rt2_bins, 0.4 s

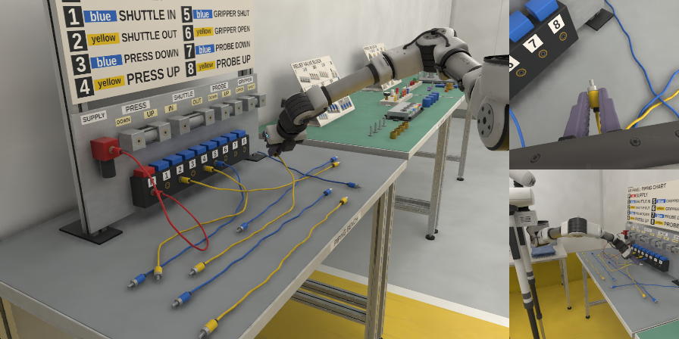R 847 -210 103, 57 -42 -70, -59 -80 1, 14. Base. Camera 231 880 488, 50 -80 -33, -85 -53 -3

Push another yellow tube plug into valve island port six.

0 151 147 123 128 128 181 255 128 128 128
